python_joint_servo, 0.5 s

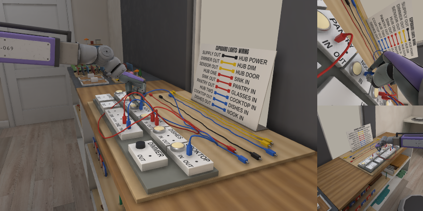R joints 3 81 46 -32 -48 14, 670 -108 918, -6 -41 -91, 99 -16 1, 0, tips 12 43 121, 16 63 122, 7 33 70, -8 29 64, -17 31 57. Torso joints 687. Base. Camera 224 -963 1212, 51 81 -30, 84 -54 -1
arm.servo_j([0.044, 1.417, 0.046, -0.566, -0.837, 0.238])
arm.gripper.move(0.000)
arm.move_thumb(0.012, 0.043, 0.121)
arm.move_index(0.016, 0.063, 0.122)
arm.move_middle(0.007, 0.033, 0.070)
arm.move_ring(-0.008, 0.029, 0.064)
arm.move_little(-0.017, 0.031, 0.057)
torso.move(0.687)
base.move(0.000, 0.000, 0.000)

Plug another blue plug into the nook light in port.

arm.servo_j([0.045, 1.404, 0.046, -0.568, -0.832, 0.243])
arm.move_thumb(0.017, 0.061, 0.112)
arm.move_index(0.019, 0.043, 0.116)
arm.move_ring(-0.008, 0.029, 0.063)
arm.move_little(-0.016, 0.031, 0.057)
